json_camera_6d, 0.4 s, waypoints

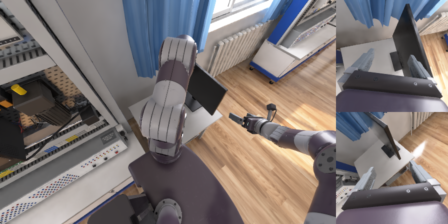R 373 21 684, -19 -31 93, 98 3 21, 94. L 70 -282 803, -4 -14 99, 98 -19 2, 94. Camera 1013, 0 -51 -86
{"right": {"position": [0.373, 0.021, 0.684], "rotation": [0.089, -0.950, -0.299, 0.978, 0.026, 0.207], "gripper": 0.094}, "left": {"position": [0.070, -0.282, 0.803], "rotation": [-0.184, -0.972, -0.148, 0.982, -0.188, 0.017], "gripper": 0.094}}

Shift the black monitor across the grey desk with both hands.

{"right": {"position": [0.366, -0.106, 0.755], "rotation": [-0.256, -0.871, -0.420, 0.901, -0.373, 0.224], "gripper": 0.094}, "left": {"position": [0.185, -0.354, 0.878], "rotation": [-0.375, -0.916, -0.142, 0.882, -0.400, 0.250], "gripper": 0.094}}
